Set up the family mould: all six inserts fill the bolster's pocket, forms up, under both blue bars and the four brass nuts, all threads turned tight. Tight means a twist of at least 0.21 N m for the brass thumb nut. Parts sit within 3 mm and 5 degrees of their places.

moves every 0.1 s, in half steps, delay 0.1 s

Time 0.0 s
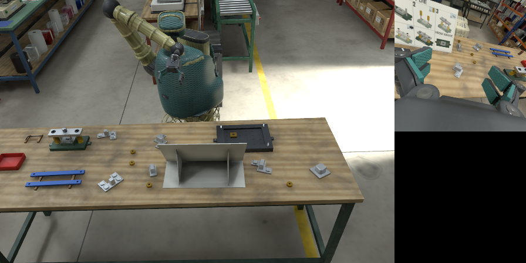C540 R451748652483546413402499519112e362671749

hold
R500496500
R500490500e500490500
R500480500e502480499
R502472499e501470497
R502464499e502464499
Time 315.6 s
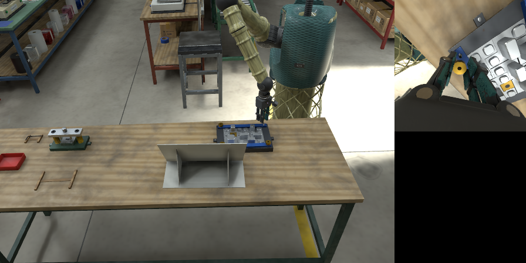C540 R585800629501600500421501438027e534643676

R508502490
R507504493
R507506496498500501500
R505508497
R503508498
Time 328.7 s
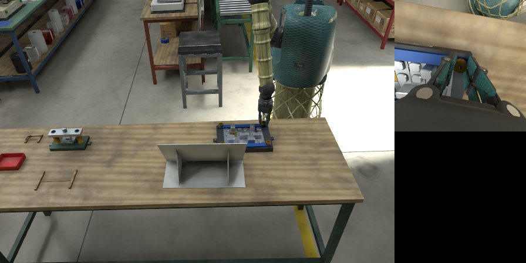C540 R587806628501600501597500475025e573633661

R504500495500614500500e551494491
R504500495500614500500
R504500495500614500500
R504500495501614502500e545498492
R504500495501614502500
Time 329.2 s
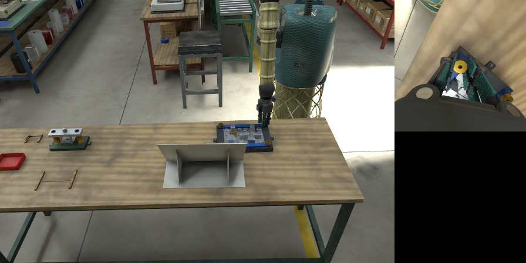C540 R587806628501600501527500404025e586632659

R504500495500614500500
R504500495500616500500
R504500495500616500500
R504500495500614500500
R504500495500614500500e542502494
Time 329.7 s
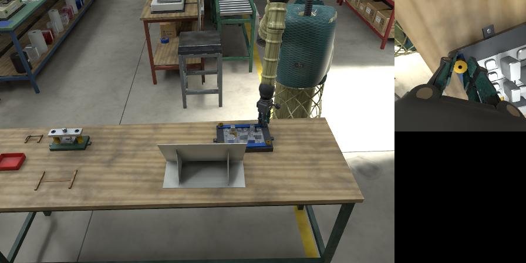C540 R587806628500600501431501428025e597632657

R504500495500614500500
R504500495500614500500
R504500495498590501510
R504500495498546501509
R501500497500490500500
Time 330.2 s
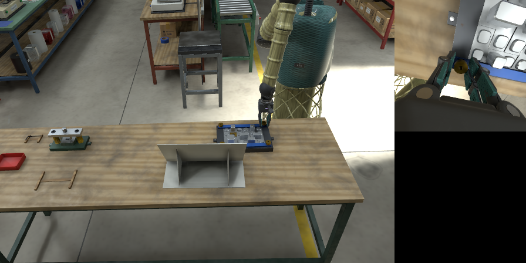C540 R588806627500600500401500512035e611633656

R498498501500434500500
R500498500500400500500
R500500500500390500500e442494506
R500500500498390501500
R500500500497392499500
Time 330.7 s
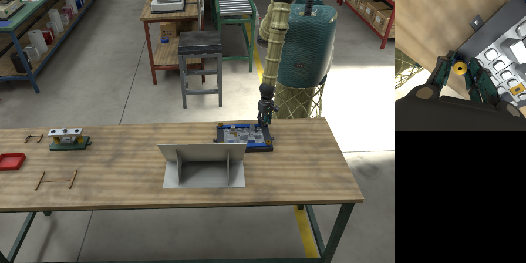C540 R588806627500600500419500441034e602632657

R500498500500390500500
R500498500500390500500
R502500499500390500500
R500500500500390500500
R500500500498390501500
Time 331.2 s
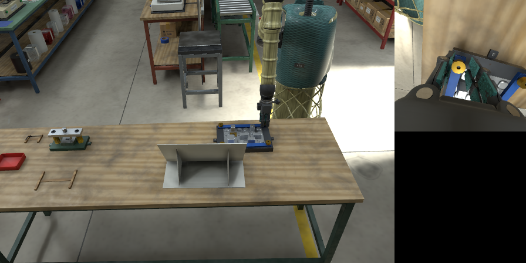C540 R588805627500600500519500402034e589632659

R500500500498390501500
R503500501500390500500e449504507
R500500500500390500500
R499500498500392500500
R500500500500390500500
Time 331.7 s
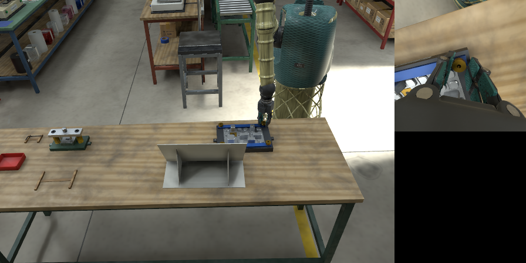C540 R587806627500600500591500458034e579632660

R500498500498390501500e434512512
R500498500497390499500
R498500501500390500500
R500500500500392500500
R502500499500390500500
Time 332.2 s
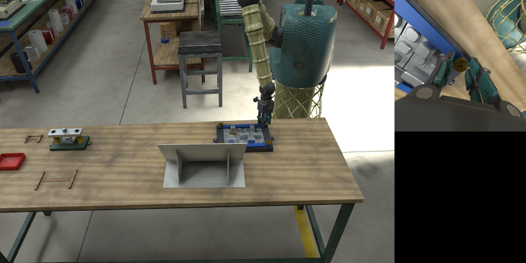C540 R587806627500600500583500556034e560636663

R501500502498390501500
R500500500498390501500e421538518
R502498499500390500500
R500500500500390500500
R500500500500392500500
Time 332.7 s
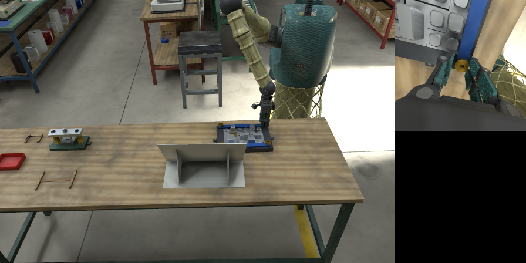C540 R588805627500600500494500600034e539645668

R501500502500394500500e449534514
R501500502500394500500
R500500500499396498500e460530512
R500500500499396498500e462528511
R502500499498394501500e465530508
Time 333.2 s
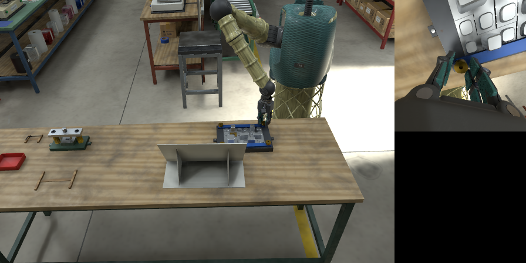C540 R587805627500600500413500549034e526654672

R500498500498394501500
R501500502500396500500
R501500502500394500500e478520507
R502500499500402500487
R500498500500436500500
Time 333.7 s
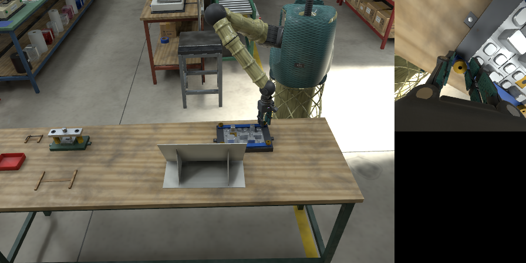C540 R588805627500600500411500455034e519660674

R500500500500476500500
hold
hold
R501500497500544500494e504496500
R501500497500588500500
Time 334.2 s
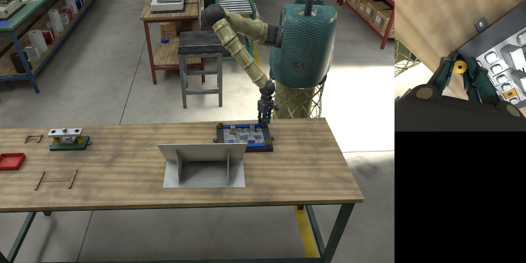C540 R587805627500600501419501441026e517662675

R502500496500606500500e519480492
R502500496498608501500
R502500496498606501500e526476493
R502500496500608500500
R502500496500608500500e534472490
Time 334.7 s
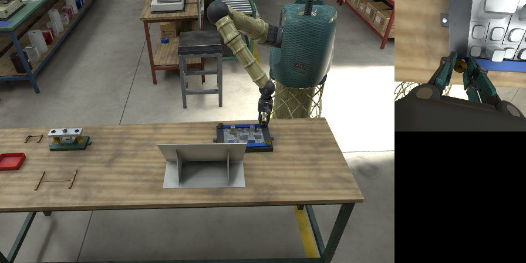C540 R587805627500600501405500532025e522657673

R504500495500608500500e537472488
R504500495500608500500
R504500495500610500500e546468487
R504500495500610500500
R504500495500612500500e560464482
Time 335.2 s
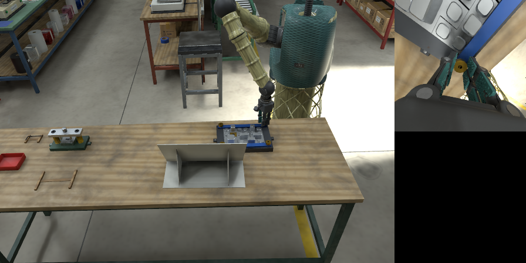C540 R587805627501600501475499597025e532650670

R504500495500614500500e566464481
R504500495500614500500e575462480
R504500495500614500500e582462480
R504500495501614502500
R504500495501614502500e592468481
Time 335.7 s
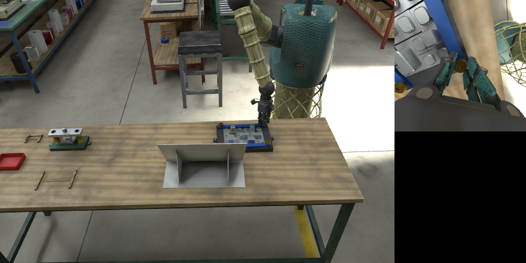C540 R587805628501600501571499571025e549640666

R504500495500614500500
R504500495498614501500
R504500495498614501500e580482484
R504500495500614500500
R504500495500614500500
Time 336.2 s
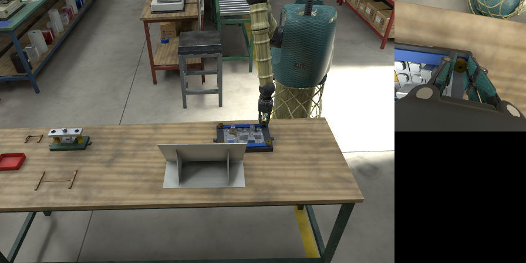C540 R587806628500600501597500475025e571633662

R504500495500614500500
R504500495500614500500
R504500495500614500500
R504500495500614500500
R504500495501614502500
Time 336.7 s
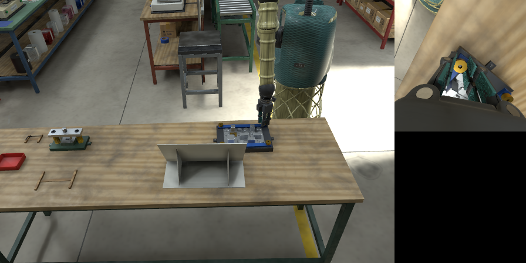C540 R587806628501600500527500404025e584632659

R506500494501614502500
R506500494500616500500e537500495
R504500495500614500500e533500495
R504500495498614501500
R504500495498614501500
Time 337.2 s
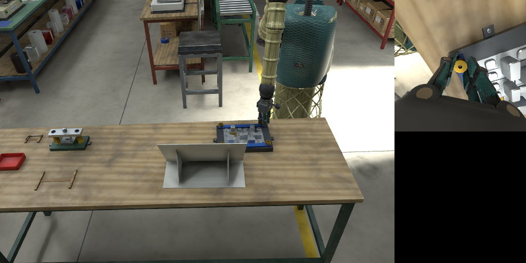C540 R587806628500600501423501436025e599632657

R504500495500614500500
R504500495500614500500
R504500495498590501510e536504496
R504500495498546501509
R502500496500490500500
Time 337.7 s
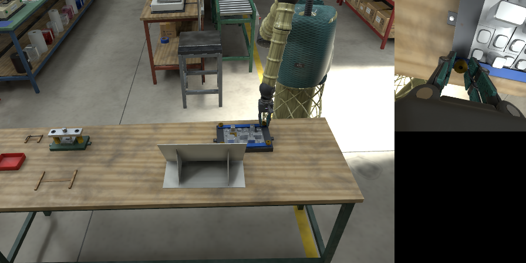C540 R588806627500600500401500512035e608633656

R500500500500436500500
R498498501497404499500
R500498500497394499500
R500500500500392500500
R500500500501392502500
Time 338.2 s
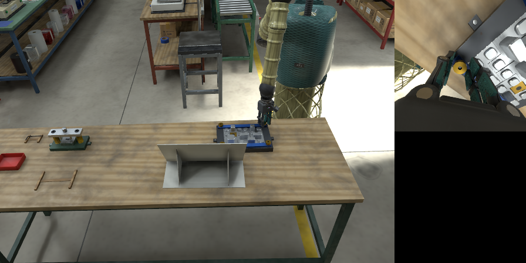C540 R588806627501600500417500444034e600632657

R500500500498392501500
R500500500500392500500
R500500500500392500500
R500500500500394500500e455500508
R502498499500394500500
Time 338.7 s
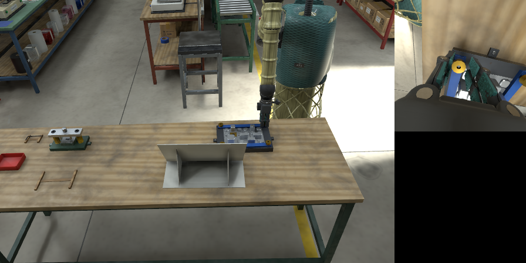C540 R588806627500600500514500401034e588632659

R500498500500392500500
R500500500498392501500
R500500500498394501500
R502500499500394500500
R500500500500394500500e436510511
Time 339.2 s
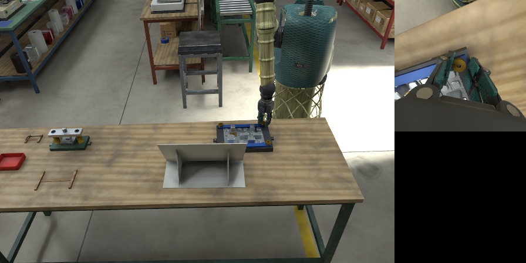C540 R588805627500600500587500451034e579632660

R498500501500392500500
R500498500499394498500
R502498499499394498500
R500500500498392501500
R500500500498392501500e422530515
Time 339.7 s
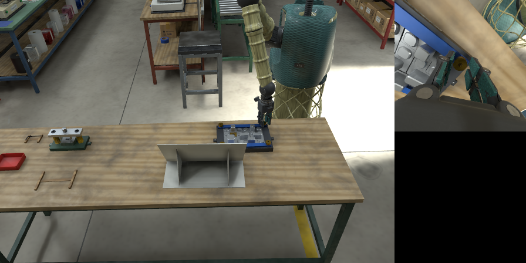C540 R588805627500600500582500557034e556637664

R501500502500394500500
R500500500500392500500
R500500500498392501500e430538517
R503500501498394501500
R500500500500392500500
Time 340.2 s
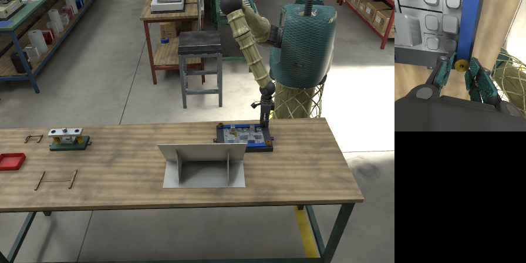C540 R588805627500600500506500600034e539645668

R498500501500392500500e447534513
R500500500500392500500
R500500500500418500466
R503500501500460500500e482516505
R503498501500488500500
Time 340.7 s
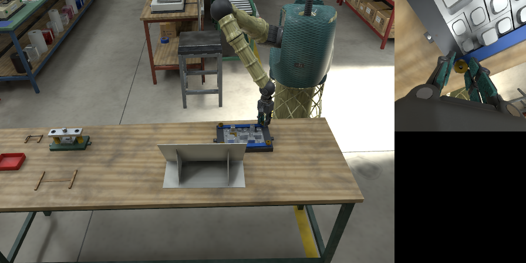C540 R587805627500600501426499568026e526654672

hold
hold
hold
hold
R504498495499544498500
R504498495499588498500
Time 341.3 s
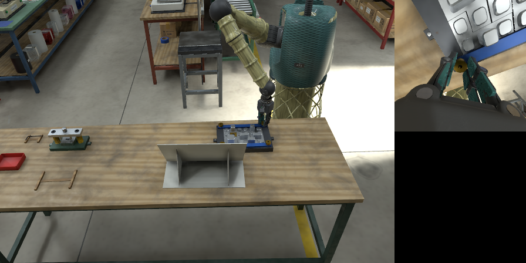C540 R587805627500600501434499575025e527653671

R504498495499604498500e541470490
R504498495498606501500e546468490
R504498495500606500500
R504500495500606500500
R504500495500606500500e569462482
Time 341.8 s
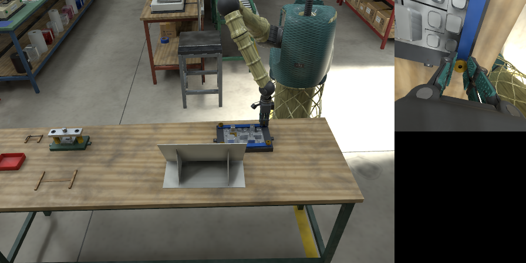C540 R587806628500600501514499599025e536647669

R504500495500606500500
R504500495500606500500e579464482
R504500495500606500500
R504500495500606500500e583472482
R504500495500606500500
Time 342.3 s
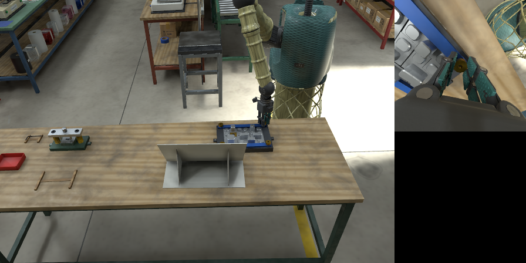C540 R587806628501600500593499536025e559636664

R504500495500606500500
R504500495500602500500
R504500495500586500500e553490490
R504498495500568500500
R504498495500556500500
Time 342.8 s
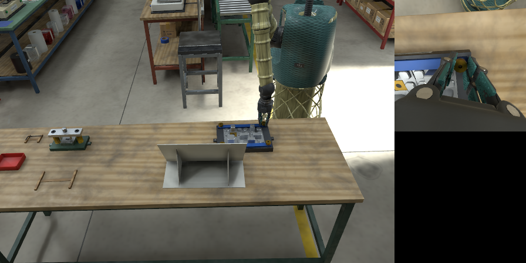C540 R587806628501600500592499461025e572633661

R504498495500554500500
R504498495500556500500
R504498495500556500500
R504498495500556500500
R504498495500556500500
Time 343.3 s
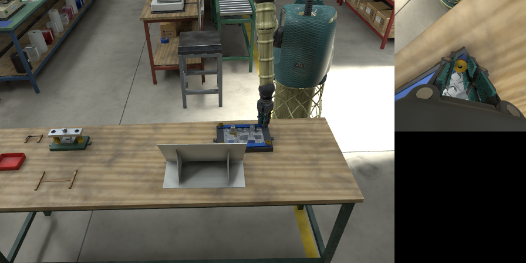C540 R587806628501600500563500422025e580632660

R506498494501554502500e524498496
R504498495501554502500
R504498495500556500500
R504498495498556501500
R504498495498556501500
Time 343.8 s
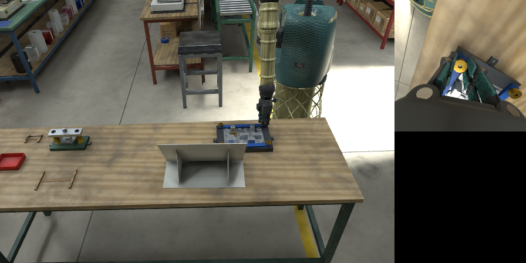C540 R587806628500600501518501402025e586632659

R504498495499554498500
R504498495499556498500
R504498495500556500500
R504498495500556500500
R504498495500556500500
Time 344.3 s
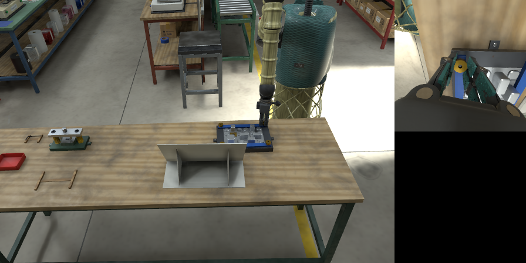C540 R587806628500600501469501405025e591632658

R504498495500554500500
R504498495500554500500
R504498495497556499500
R504498495497556499500e512500500
R504498495500556500500
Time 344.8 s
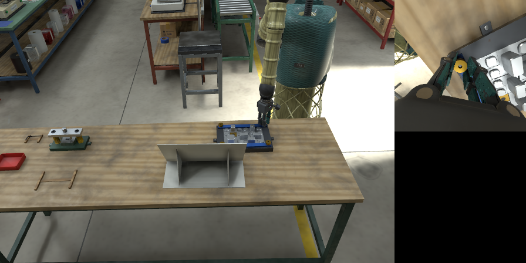C540 R587806628500600501424500435025e598632657

R504498495500556500500
R504498495500556500500
R504498495498554501500e513500499
R504498495498554501500
R504498495499554498500
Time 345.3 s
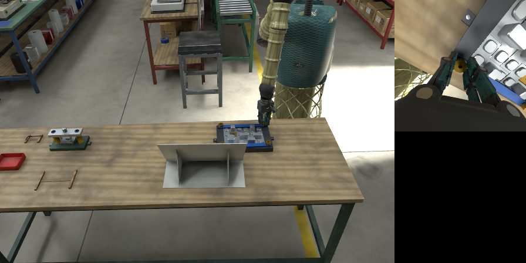C540 R587806628500600501404500474025e602632657

R504498495499556498500
R504498495498556501500
R504498495500556500500
R504498495500556500500
R504498495498554501500
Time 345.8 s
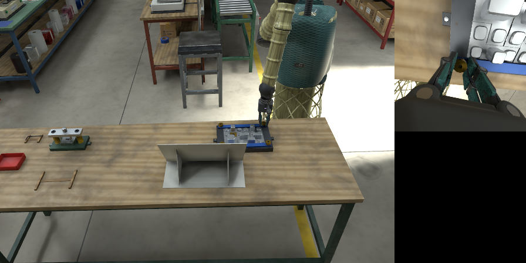C540 R587806628500600501403500523025e608633656

R504498495498552501500e519502500
R504498495498534501500
hold
hold
R502500499500500500500
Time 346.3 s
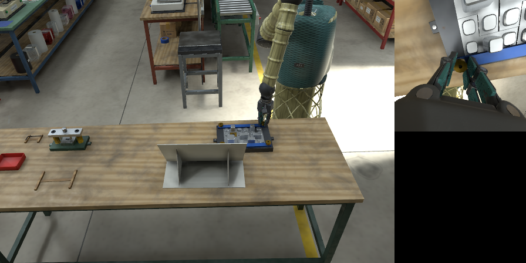C540 R587806628500600501413500549025e612634655

hold
hold
hold
R500500500500500500500
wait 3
R502500499500502500510
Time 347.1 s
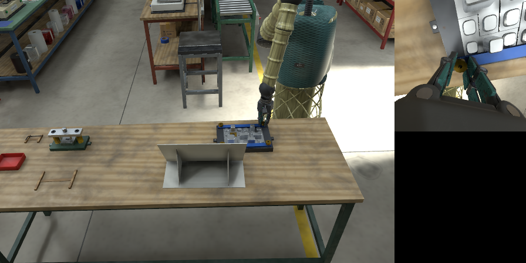C540 R587806628500600501413500548025e612633655

R503498498500504500509
R504498495500498500500
R502498496500458500500
R500498500497416499500
R497498499497398499500
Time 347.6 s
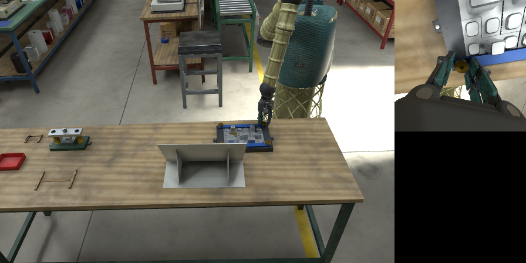C540 R588806627500600501405500530034e607633656

R499500498500392500500
R502500499500392500500
R504500500500394500500
R501500502500394500500e454496506
R498500501498392501500
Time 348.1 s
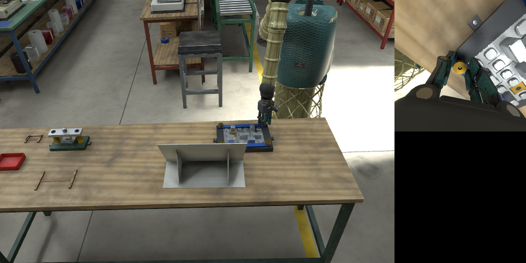C540 R588805627500600500417500444034e598632657

R500498500498394501500
R502498499500394500500
R500500500500394500500
R498500501500394500500
R500500500500392500500
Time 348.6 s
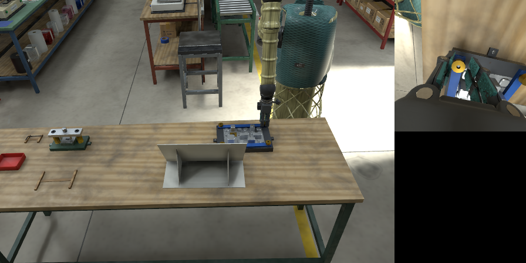C540 R588805627500600500503500400034e587631659

R502498499500392500500e451504508
R501500502500394500500
R500500500500394500500
R500500500498394501500e440510510
R500498500498394501500
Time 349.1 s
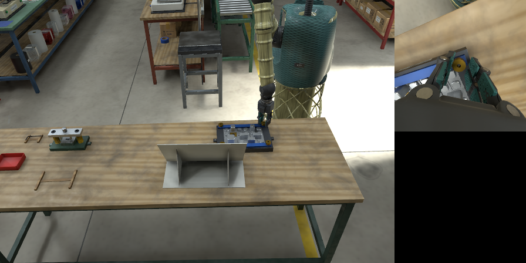C540 R587805627500600501591500459034e571633661

R500500500500394500500
R500500500500394500500
R500500500500394500500
R500498500499394498500
R500500500499394498500
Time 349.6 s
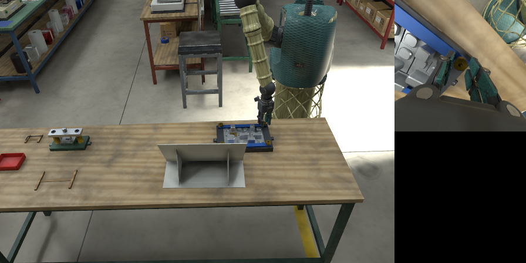C540 R587805627500600500589500547034e555638665

R500500500498392501500e424538516
R500500500498392501500
R503500501500402500466
R503500501500438500500
R501500497500476500500
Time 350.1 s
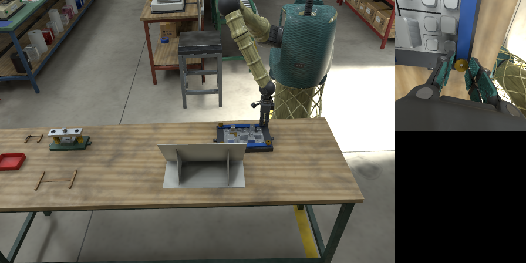C540 R587805628500600501505499600027e534648670

hold
R502498496
hold
hold
R502498496497526499500e509494499
R502498496497548499500
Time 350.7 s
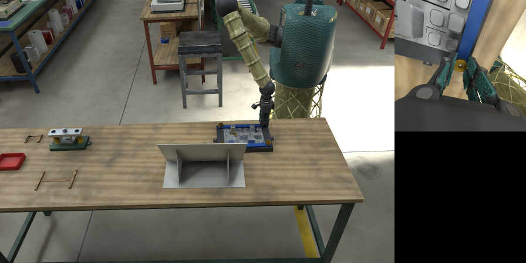C540 R587805627500600501499499600025e534648670

R504498495500558500500
R504498495500558500500
R504498495500558500500e538480492
R504498495500558500500
R504498495500560500500e538480492
